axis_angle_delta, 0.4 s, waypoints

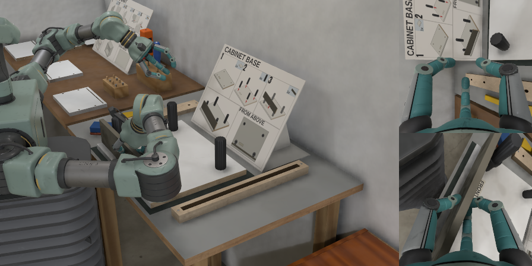R 338 55 85, -24 57 -78, 93 36 -3, 8, tips 0 -17 146, 6 8 142, -5 8 143. L 506 352 205, 71 -28 -65, -62 -68 -38, 45, tips 0 31 147, 26 -16 146, -27 -15 146. Base. Camera 286 -1339 858, 17 87 -47, 98 -20 -3

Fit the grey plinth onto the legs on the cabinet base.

right position: 0.0 -0.1 -0.1; rotation: 0.36 0.85 0.40 0.1; gripper: 0.2; thumb: 0.0 1.8 -1.0; index: -1.3 -1.1 -1.0; middle: 1.3 -1.2 -1.1
left position: 0.0 0.0 0.0; gripper: 4.5; thumb: 0.0 0.0 0.0; index: 0.0 0.0 0.0; middle: 0.0 0.0 0.0
base: 0.0 0.0 0.0
